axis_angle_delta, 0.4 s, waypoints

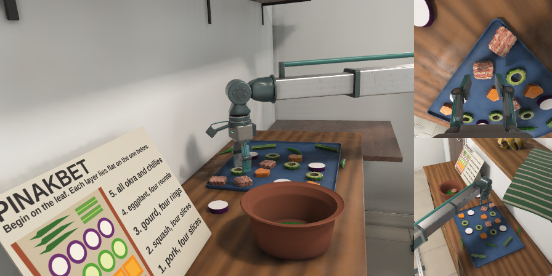R 527 -741 65, 0 0 -100, -66 -75 0, 49. Base. Camera 1488 -303 447, -84 -48 -26, -48 87 -8

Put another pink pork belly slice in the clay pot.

position: -0.1 -0.1 -4.6; rotation: -0.06 0.06 1.00 1.1; gripper: 6.9
base: 0.0 0.0 0.0
